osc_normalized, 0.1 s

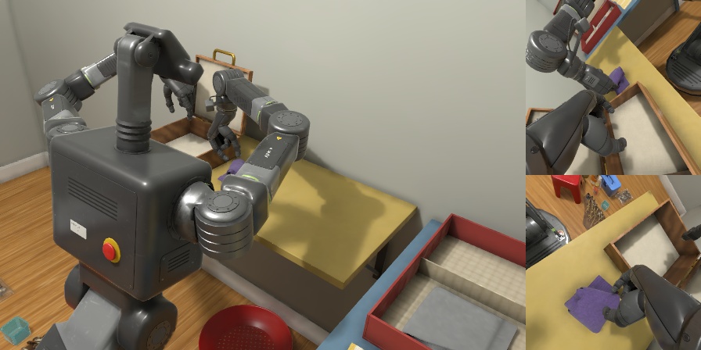R 495 116 76, 11 -52 -85, -15 83 -53, 18, tips 15 23 124, 15 70 125, 7 43 73, -10 40 66, -21 39 59. L 484 306 163, 16 9 -98, -5 100 9, 35, tips 15 -12 124, 15 -81 125, 6 -43 74, -10 -40 66, -22 -39 60. Base. Camera -426 -638 733, 70 49 -52, 59 -81 3

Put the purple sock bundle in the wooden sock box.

[-0.001, -0.052, 0.085, 0.035, 0.011, -0.054, 0.64, 0.000, 0.000, 0.000, 0.000, 0.000, 0.000, 0.000, 0.000, 0.000, 0.000, 0.000, 0.000, 0.000, 0.000, 0.000, -0.005, -0.010, -0.001, 0.000, 0.000, 0.000, 0.26, 0.000, 0.000, 0.000, 0.000, 0.000, 0.000, 0.000, 0.000, 0.000, 0.000, 0.000, 0.000, 0.000, 0.000, 0.000, 0.000, 0.000, 0.000]
